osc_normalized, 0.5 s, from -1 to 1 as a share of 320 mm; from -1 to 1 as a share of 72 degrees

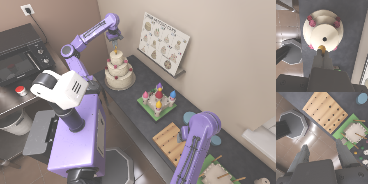R 521 -97 419, 2 14 -99, 99 -12 1, 67. L 213 668 391, -5 11 -99, 92 39 0, 5. Base. Camera 289 -314 1073, 5 61 -79, 99 -11 -2

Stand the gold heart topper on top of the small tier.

[0.000, 0.000, 0.000, 0.000, 0.000, 0.000, -0.43, -0.007, 0.029, -0.018, 0.000, 0.002, 0.043, 1.00, 0.000, 0.000, 0.000]
